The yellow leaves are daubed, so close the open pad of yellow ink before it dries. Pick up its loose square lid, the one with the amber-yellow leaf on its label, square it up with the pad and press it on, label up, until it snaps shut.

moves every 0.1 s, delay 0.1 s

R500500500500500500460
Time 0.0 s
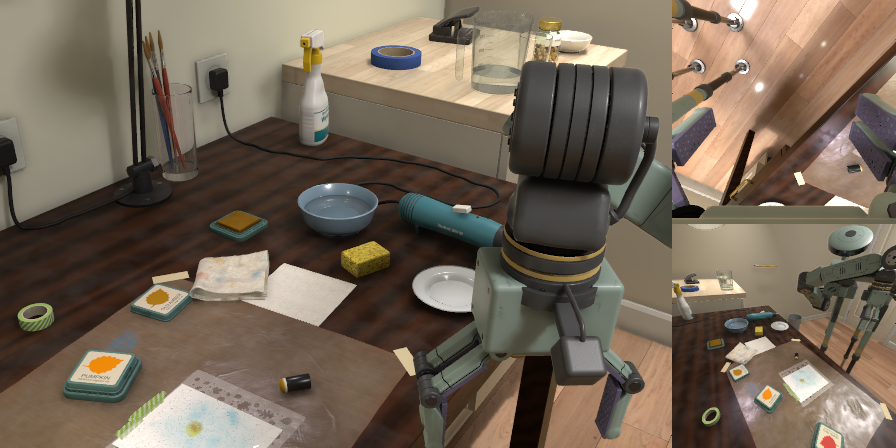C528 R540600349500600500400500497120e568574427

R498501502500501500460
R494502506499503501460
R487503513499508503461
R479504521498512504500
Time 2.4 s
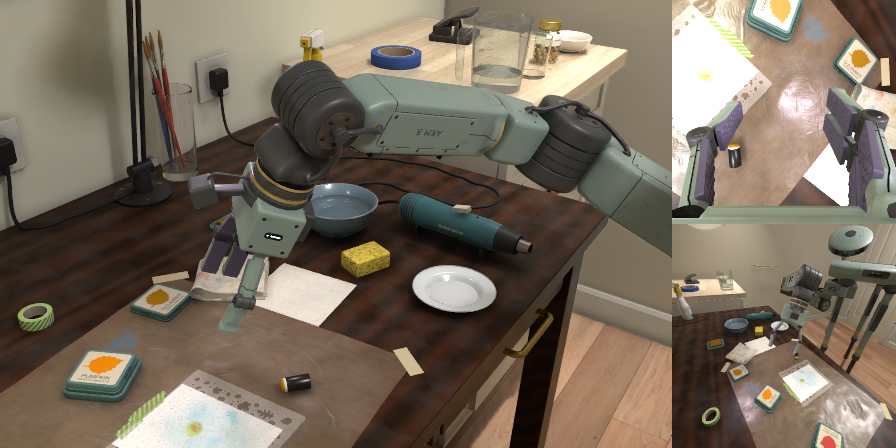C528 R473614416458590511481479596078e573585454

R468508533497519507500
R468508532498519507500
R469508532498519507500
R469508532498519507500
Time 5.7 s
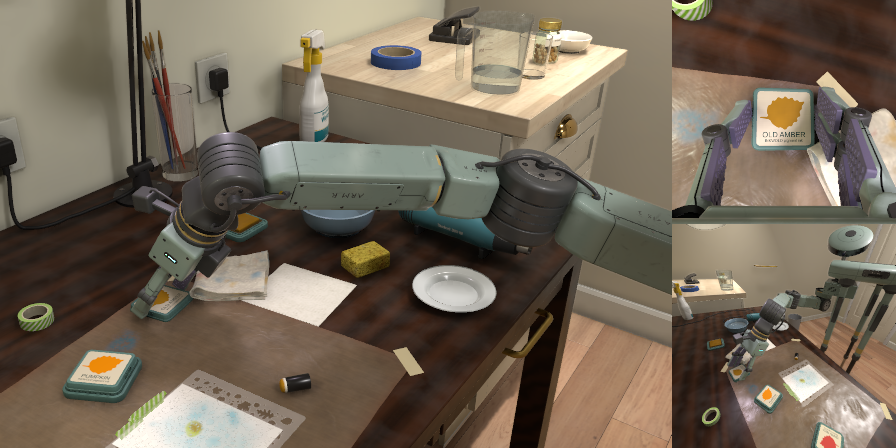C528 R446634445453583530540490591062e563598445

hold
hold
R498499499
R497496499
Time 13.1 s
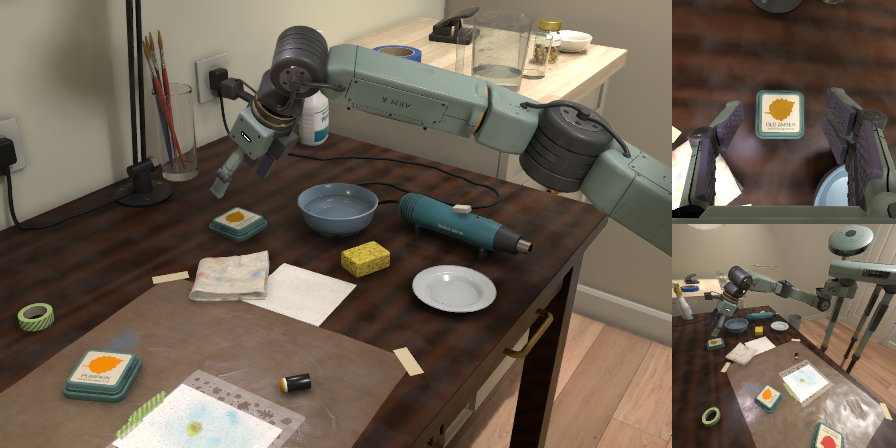C528 R467615496459583539557490581077e579590466

hold
hold
hold
hold
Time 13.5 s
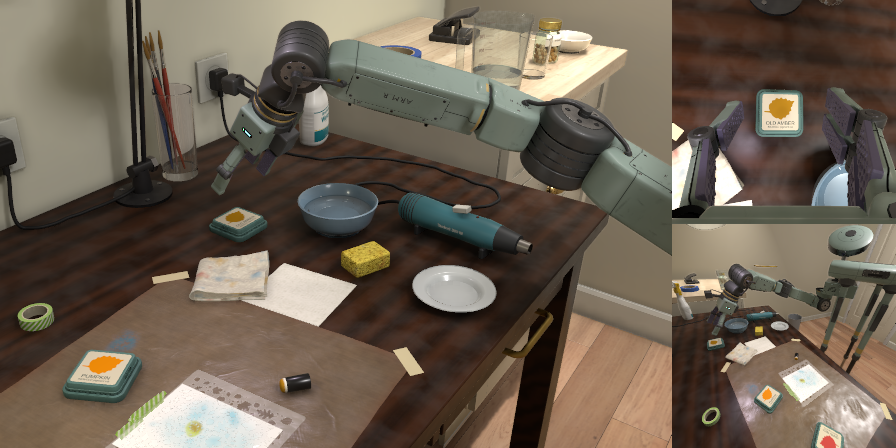C528 R468614496459583539557490581077e579589466

hold
hold
hold
hold
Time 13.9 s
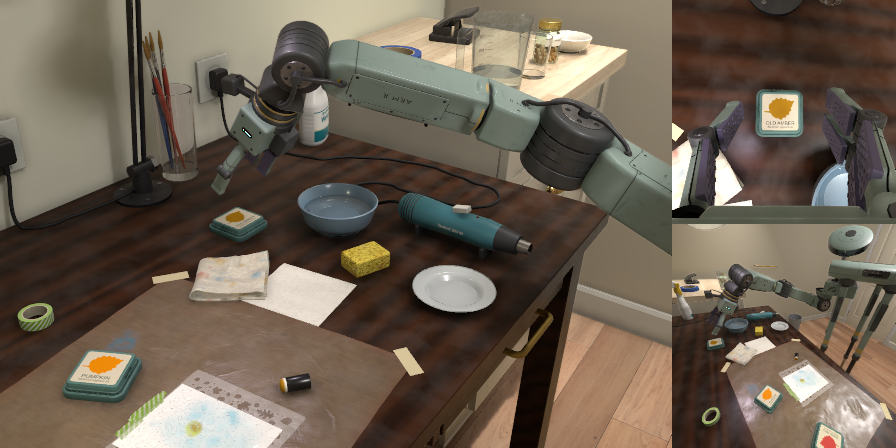C528 R468615496459583539557490581077e579589466

done
